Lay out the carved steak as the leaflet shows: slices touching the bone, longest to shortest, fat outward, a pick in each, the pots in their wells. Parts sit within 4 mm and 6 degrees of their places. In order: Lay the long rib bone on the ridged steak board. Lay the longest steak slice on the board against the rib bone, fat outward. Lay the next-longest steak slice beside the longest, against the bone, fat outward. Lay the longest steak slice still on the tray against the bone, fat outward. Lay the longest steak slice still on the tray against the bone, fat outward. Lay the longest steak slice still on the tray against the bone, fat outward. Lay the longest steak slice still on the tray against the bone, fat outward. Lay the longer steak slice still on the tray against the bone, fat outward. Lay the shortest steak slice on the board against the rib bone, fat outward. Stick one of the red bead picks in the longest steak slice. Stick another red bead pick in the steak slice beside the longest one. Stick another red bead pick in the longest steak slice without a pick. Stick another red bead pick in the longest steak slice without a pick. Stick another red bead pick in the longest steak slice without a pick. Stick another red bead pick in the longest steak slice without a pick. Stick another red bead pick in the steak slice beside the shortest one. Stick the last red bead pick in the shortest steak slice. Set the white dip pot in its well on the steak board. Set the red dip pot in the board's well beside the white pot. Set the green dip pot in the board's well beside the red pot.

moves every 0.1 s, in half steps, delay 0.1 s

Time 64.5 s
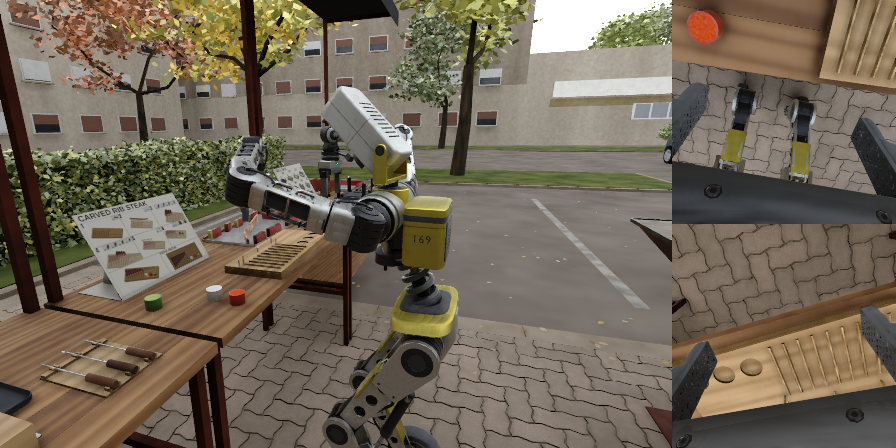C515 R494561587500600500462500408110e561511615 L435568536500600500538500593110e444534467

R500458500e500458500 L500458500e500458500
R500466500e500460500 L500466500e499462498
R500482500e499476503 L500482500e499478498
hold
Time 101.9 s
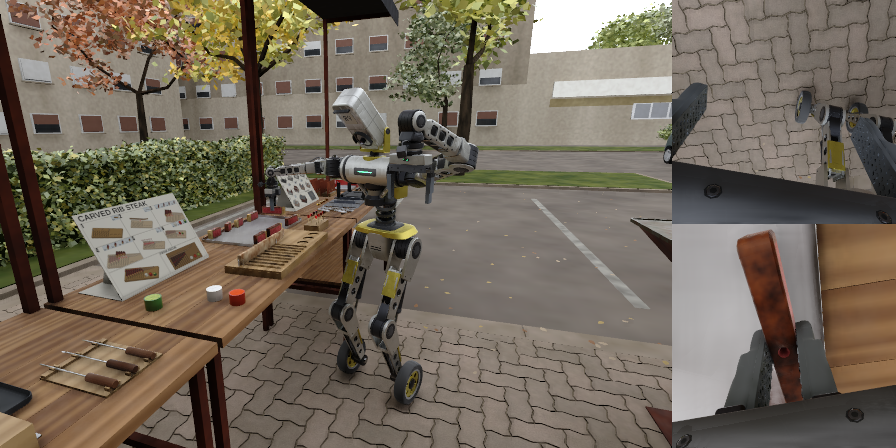C515 R407613767499600500525500597019e480553764 L551552509500600500424500565110e602526551

R507424436
R512456401
R514482376499502498500e489504497
R517494368
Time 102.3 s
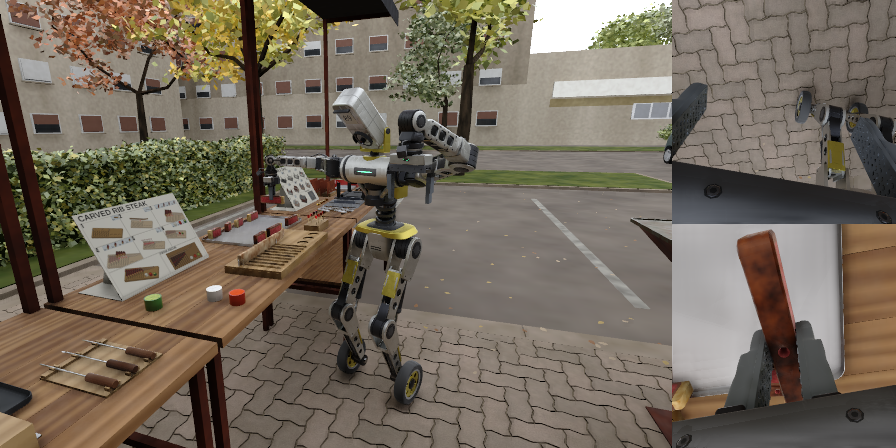C515 R409597753499600501525499597019e480549765 L551552509500600500424500565110e602526551

R517498366
R516500364e452500484
R516502364e441502478
R517502366e433498472
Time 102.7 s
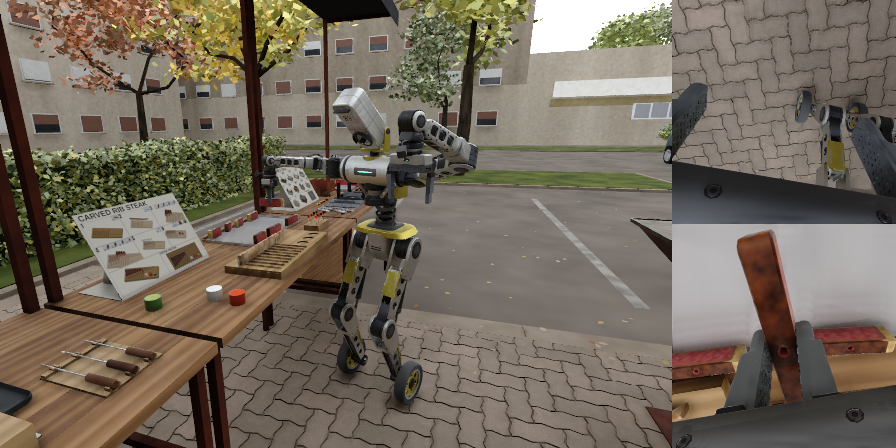C515 R412596725500600501526499597019e473550763 L551552509500600500424500565110e602526551

R517500366e423492461
R517500366500502500500e417496451
R517500366
R517498366
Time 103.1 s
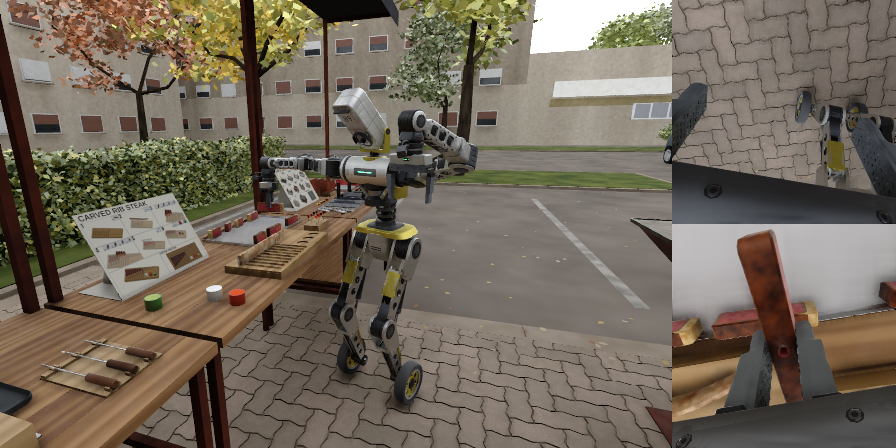C515 R416596696500600501527499596019e457549755 L551552509500600500424500565110e602526551

R517500366
R517500366
R516498367
R516498367498502501500
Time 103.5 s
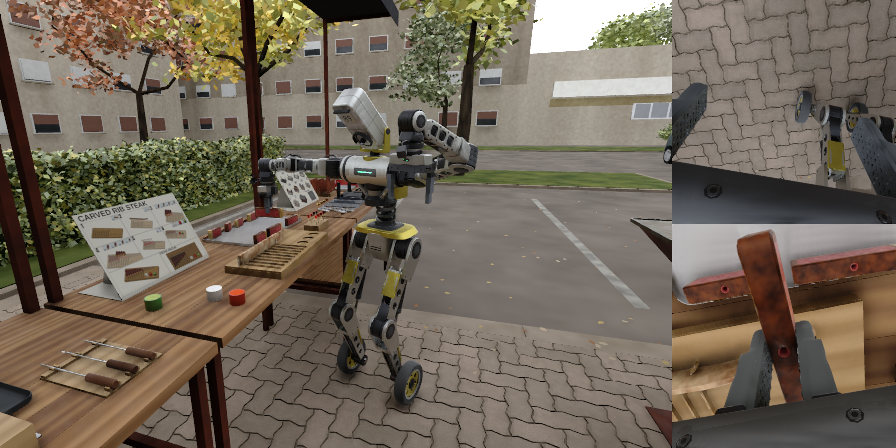C515 R420596667500600501527499596019e437547736 L551552509500600500424500565110e602526551

R517500366
R517500366e460490371
R516498367e473486373
R516498367
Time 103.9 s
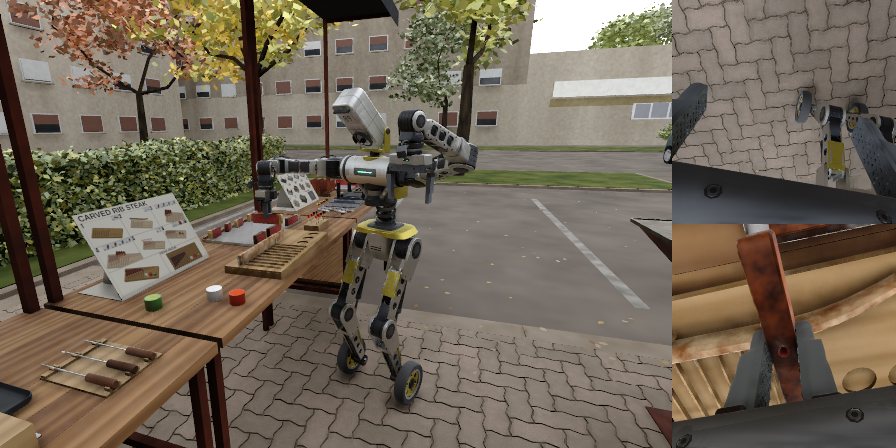C515 R423597637500600501528499596019e425546709 L551552509500600500424500565110e602526551

R517500368
R516498367498502501500
R516498367
R516498367
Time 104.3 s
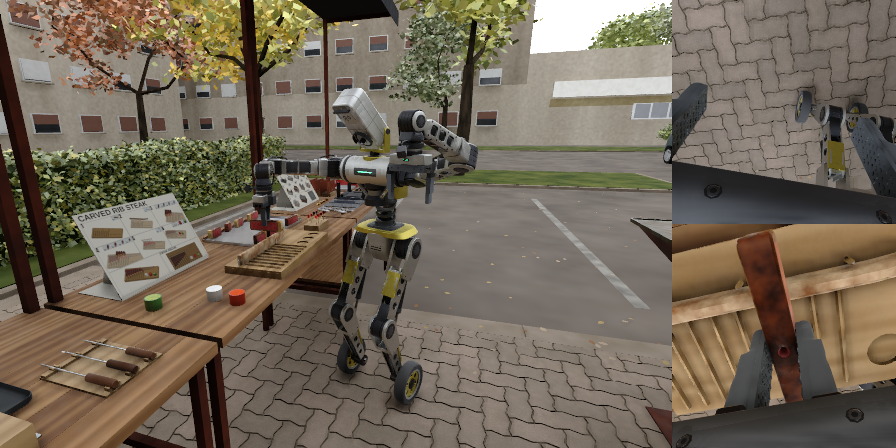C515 R427596609500600501528499596019e424545680 L551552509500600500424500565110e602526551

R514500372
R511500383
R509504396
R507530420
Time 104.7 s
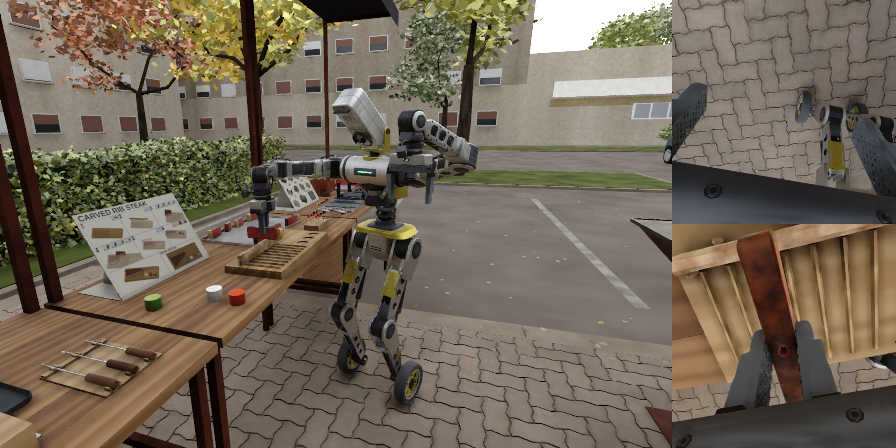C515 R431597581501600501529499596019e435545653 L551552509500600500424500565110e602526551

R503556445
R497558471
R495544491
R494522501
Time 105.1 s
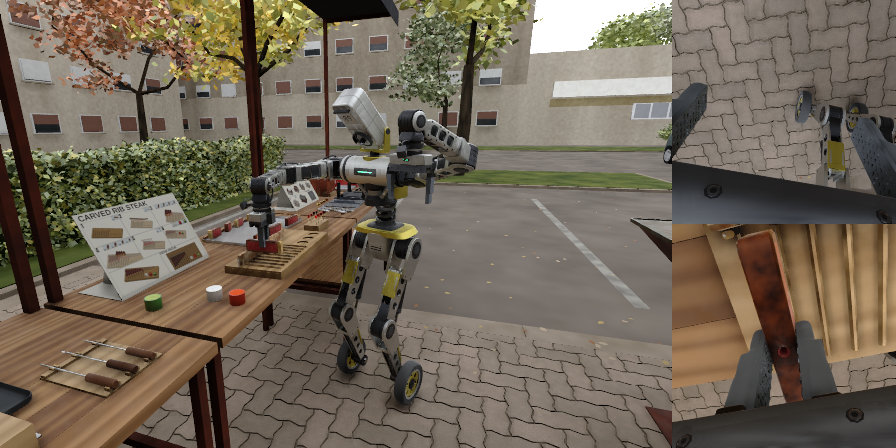C515 R433606568500600501529499596019e446549639 L551552509500600500424500565110e602526551

R497508502
hold
hold
R498510501500502500500
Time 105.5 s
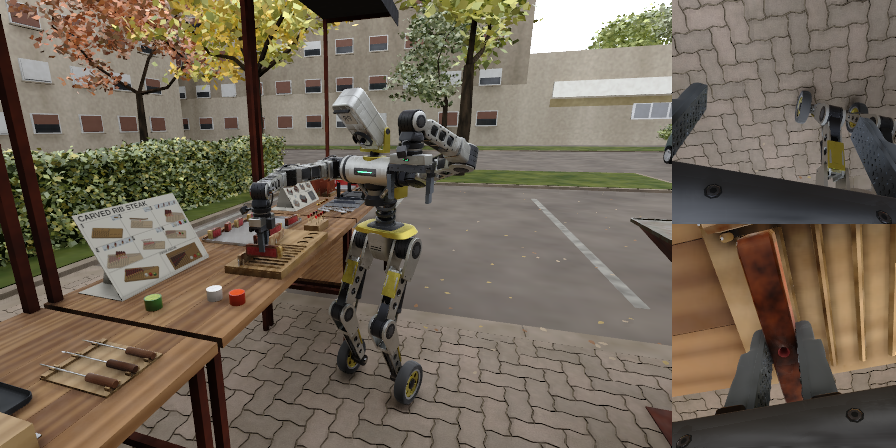C515 R432609568500600500529500596019e446551639 L551552509500600500424500565110e602526551

R497522499
R498528497
R497524495
R495518496
